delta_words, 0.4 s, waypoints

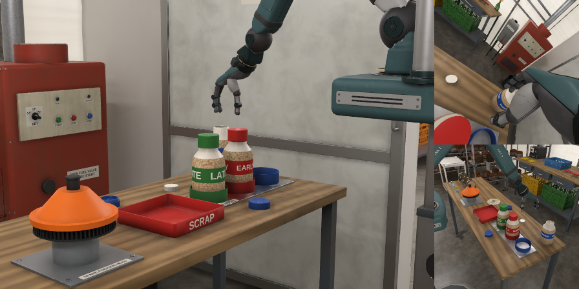R 30 198 1724, 0 100 0, -67 0 74, 70, tips 15 4 124, 21 89 126, 4 90 125. Camera 430, 0 17 98, 100 0 0

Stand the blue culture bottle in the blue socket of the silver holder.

R left 17 down 30 away 127 cw 6 close 1t500500500i501501500m500500500
